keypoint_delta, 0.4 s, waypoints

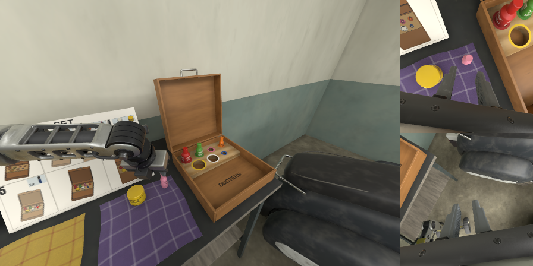R 404 185 113, 8 94 34, 97 1 -25, 22. L -143 337 317, 2 91 42, 100 0 -4, 34. Base. Head 15 30. Camera 453, 0 50 86, 100 0 0

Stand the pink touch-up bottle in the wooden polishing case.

R500500500 L502529516509500500490500500 B500500500
